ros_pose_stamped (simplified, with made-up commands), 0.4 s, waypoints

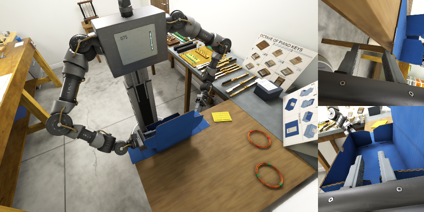R 422 -83 893, 0 99 -12, 100 0 1, 27. L 345 274 790, 52 -74 -42, -1 -50 87, 44. Base. Camera 887 -210 1632, -64 24 -73, 44 89 -10
right_pose: {position: {x: 0.4223, y: -0.0832, z: 0.8934}, orientation: {x: -0.530, y: -0.531, z: -0.470, w: 0.465}}
right_gripper: {position: 0.0270}
left_pose: {position: {x: 0.3446, y: 0.2739, z: 0.7903}, orientation: {x: 0.833, y: 0.133, z: 0.236, w: 0.483}}
left_gripper: {position: 0.0441}
base: {forward: 0.0000, left: 0.0000, turn_left: 0.000}

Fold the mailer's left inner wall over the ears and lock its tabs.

right_pose: {position: {x: 0.4228, y: -0.0861, z: 0.8849}, orientation: {x: -0.534, y: -0.529, z: -0.466, w: 0.466}}
right_gripper: {position: 0.0291}
left_pose: {position: {x: 0.3596, y: 0.2585, z: 0.8517}, orientation: {x: 0.844, y: 0.111, z: 0.201, w: 0.484}}
